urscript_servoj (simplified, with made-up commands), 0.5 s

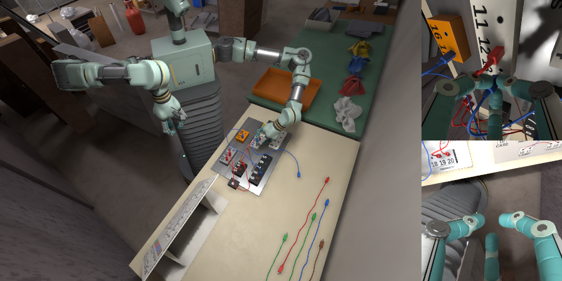R joints 126 30 -104 104 -92 106 -54, 436 -119 402, 0 0 -100, 0 -100 0, 23, tips 0 -19 146, 17 9 147, -17 10 147. L joints 81 63 -109 99 -81 68 72, 402 277 79, -18 -51 -84, 29 79 -54, 9, tips 0 15 147, 11 0 143, -12 0 143. Torso joints 438. Base. Camera 946 -56 947, -59 8 -80, 27 96 -10
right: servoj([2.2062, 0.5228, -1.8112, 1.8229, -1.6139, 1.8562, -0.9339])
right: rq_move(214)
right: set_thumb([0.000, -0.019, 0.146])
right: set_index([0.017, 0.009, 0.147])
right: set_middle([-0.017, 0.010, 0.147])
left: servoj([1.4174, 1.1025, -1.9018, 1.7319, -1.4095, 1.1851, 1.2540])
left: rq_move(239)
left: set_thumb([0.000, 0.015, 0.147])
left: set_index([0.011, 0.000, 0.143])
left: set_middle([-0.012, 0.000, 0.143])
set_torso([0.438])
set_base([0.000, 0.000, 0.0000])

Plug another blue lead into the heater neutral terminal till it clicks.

right: servoj([2.2059, 0.5219, -1.8115, 1.8217, -1.6139, 1.8563, -0.9344])
left: servoj([1.3792, 1.1027, -1.8873, 1.7034, -1.3663, 1.1673, 1.1982])
left: rq_move(255)
left: set_index([-0.006, 0.003, 0.134])
left: set_middle([0.005, 0.003, 0.134])
set_base([0.000, 0.000, 0.0005])
